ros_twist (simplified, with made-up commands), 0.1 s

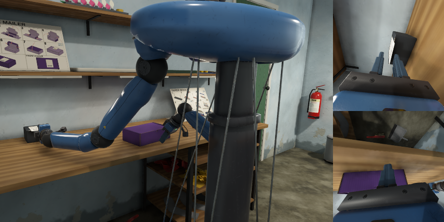R 402 -11 42, 49 30 -82, -52 85 0, 0. L 739 568 85, 99 15 0, 0 0 -100, 28. Base. Camera -677 590 424, 85 -49 -17, -50 -87 2

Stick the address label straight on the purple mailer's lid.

right_twist: {linear: {x: 0.000, y: 0.000, z: 0.000}, angular: {x: 0.00, y: 0.00, z: 0.00}}
right_gripper: {position: 0.000}
left_twist: {linear: {x: 0.071, y: 0.004, z: -0.021}, angular: {x: 0.00, y: 0.00, z: 0.00}}
left_gripper: {position: 0.028}
cmd_vel: {linear: {x: 0.000, y: 0.000}, angular: {z: 0.00}}
